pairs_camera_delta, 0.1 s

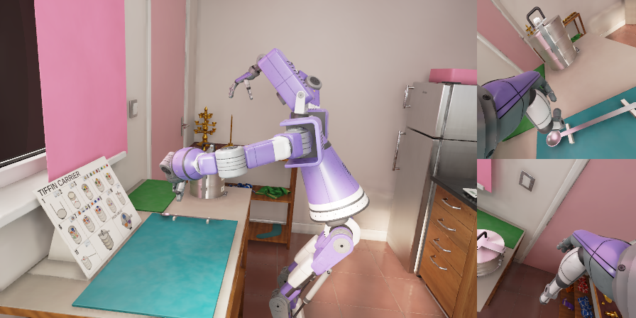R 13 -340 1933, -6 97 25, -95 -13 28, 96, tips 15 -12 123, 21 106 124, 4 106 125, -13 107 122. L -242 167 1482, -5 94 33, -2 33 -94, 9, tips 17 -29 106, 18 -63 107, 6 -43 73, -10 -40 65. Base. Camera 623, 6 -97 -24

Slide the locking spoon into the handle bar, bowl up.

R: position x=+0 y=+0 z=+0 | L: position x=-9 y=+38 z=-17 rotation rx=+0.3 ry=+0.1 rz=+0.3 grip=+1 thumb thumb_x=+0 thumb_y=+0 thumb_z=+0 index index_x=+0 index_y=-2 index_z=+0 middle middle_x=+0 middle_y=+0 middle_z=+2 ring ring_x=+0 ring_y=+0 ring_z=+2
